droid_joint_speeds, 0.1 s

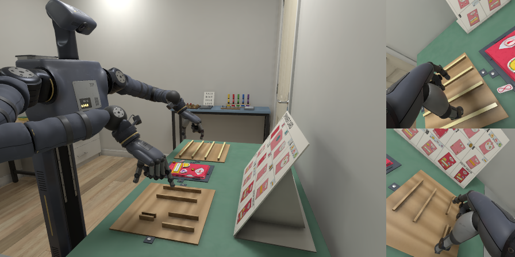R joints 61 54 -75 126 38 -78 68, 487 -174 92, 0 0 -100, 100 7 0, 72, tips 15 -12 123, 15 105 124, 6 44 74, -10 40 66, -21 39 60. L joints 23 73 -34 131 41 -71 57, 452 311 92, 0 0 -100, -100 -8 0, 47, tips 15 -4 124, 15 -88 123, 6 -44 74, -10 -40 66, -21 -39 59. Torso joints 677. Camera 798 -727 412, -31 92 -24, 95 31 -2

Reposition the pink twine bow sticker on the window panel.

[0.00, 0.00, 0.00, 0.00, 0.00, 0.00, 0.00, 0.25, 0.000, 0.000, 0.000, 0.000, 0.000, 0.000, 0.000, 0.000, 0.000, 0.000, 0.000, 0.000, 0.000, 0.000, 0.000, 0.00, -0.09, -0.03, 0.05, -0.06, -0.04, 0.04, 0.64, 0.005, -0.050, -0.069, 0.009, 0.046, -0.055, 0.000, 0.000, 0.000, 0.000, 0.000, 0.000, 0.000, 0.000, 0.000, 0.000]
